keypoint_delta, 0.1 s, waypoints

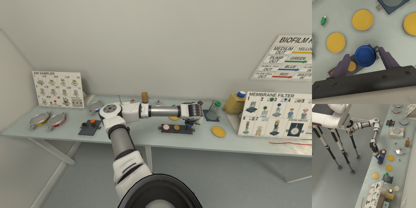R 223 539 432, 22 86 46, 90 1 -44, 74. Base. Camera 647, 0 67 74, 100 0 0

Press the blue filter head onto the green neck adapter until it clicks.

R499502501538501481466499515 B500500500
